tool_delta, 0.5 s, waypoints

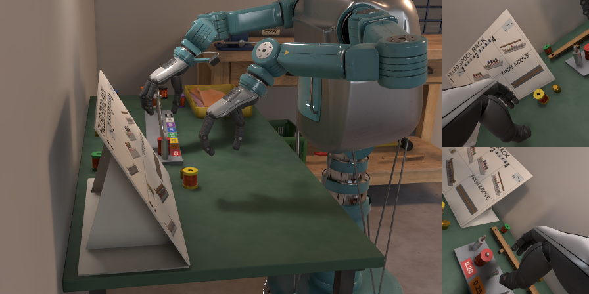R -145 413 1433, -7 100 -3, -87 -8 -48, 51, tips 15 14 125, 21 80 126, 4 80 126. L 15 422 1176, 0 100 0, 90 0 44, 51, tips 15 -14 124, 21 -80 125, 4 -80 125. Base. Camera 535, 1 34 94, 100 -3 0

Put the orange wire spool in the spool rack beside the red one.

R320447497502497541500t500500500i500500500m500500500 L500500500500500500501t500500500i500500500m500500500 B500500500
